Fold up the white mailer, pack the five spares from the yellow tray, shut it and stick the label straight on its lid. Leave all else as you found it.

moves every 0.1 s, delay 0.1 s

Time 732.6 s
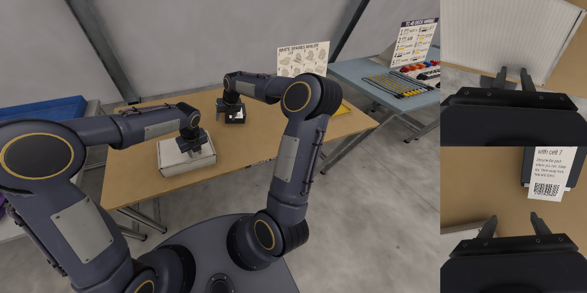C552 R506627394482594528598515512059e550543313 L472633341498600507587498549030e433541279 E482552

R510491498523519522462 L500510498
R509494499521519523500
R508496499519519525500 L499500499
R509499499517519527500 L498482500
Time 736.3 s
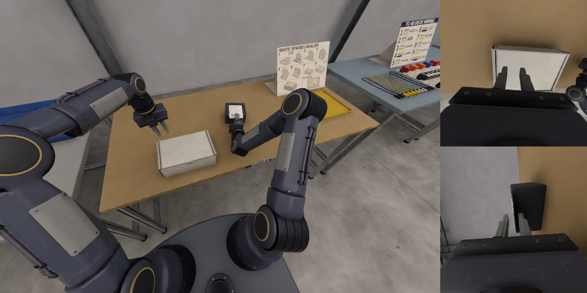C552 R522635409501506600500600494014e557564333 L437616359513599507594486530026e415546278 E482552

hold
hold
R500498499
R500494499
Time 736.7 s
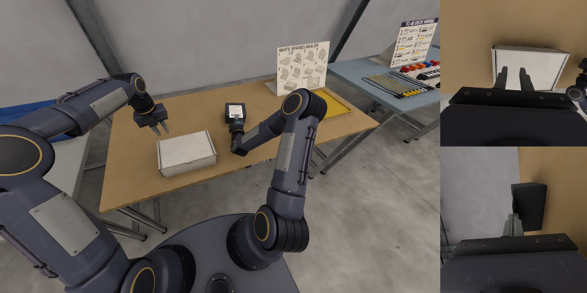C552 R522635409501505600500600495000e557564333 L437616359513599507594486530026e415546278 E482552

R500488498499500500500
R500483497498500500500
R500477495497500500500
R500473494496500500500
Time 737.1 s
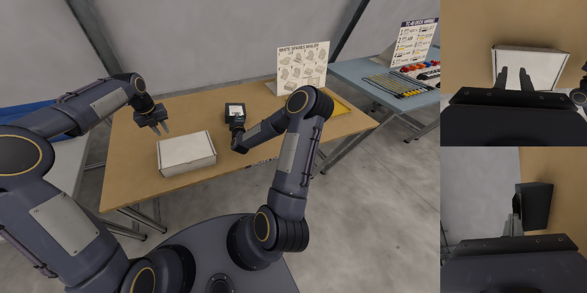C552 R522628408501508600500600492000e559558327 L437616359513599507594486530026e415546278 E482552

R499481495
hold
hold
hold
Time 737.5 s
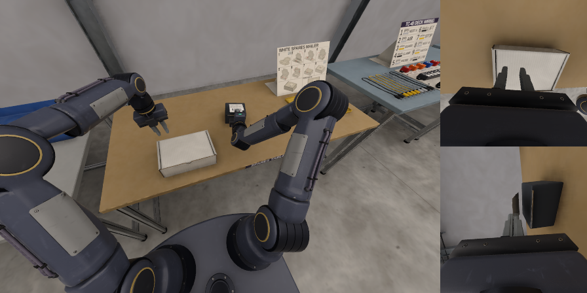C552 R522623407501511599500599489000e559554323 L437616359513599507594486530026e415546279 E482552

R489485488499498500500
R477473474498496500500
R463475460497494500500
R455486451497493499500
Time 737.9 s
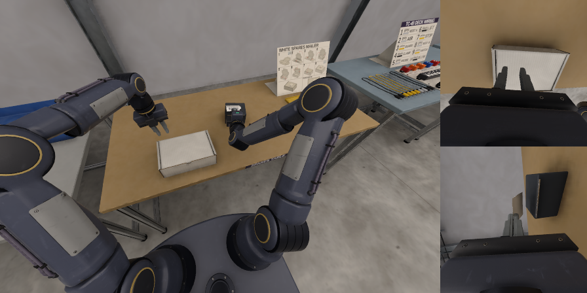C552 R513616397496513599500599487000e558547316 L437616359513599507594486530026e415546279 E482552

R450493448497492499500
R450496448496492499500
R449499448496492499500
R449501448496492500500
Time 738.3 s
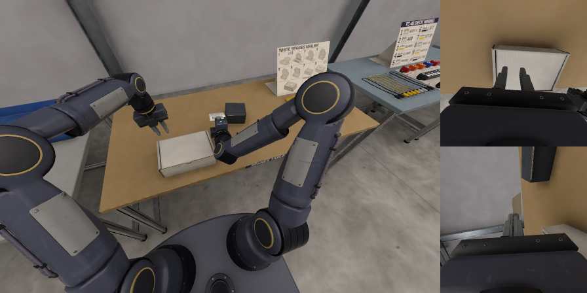C552 R491614375485519597504598481000e550543313 L437616359513599507594486530026e415546279 E482552

R451503447496492500500
R453504447496492499500
R457509451497492499500
R465513459497494500500
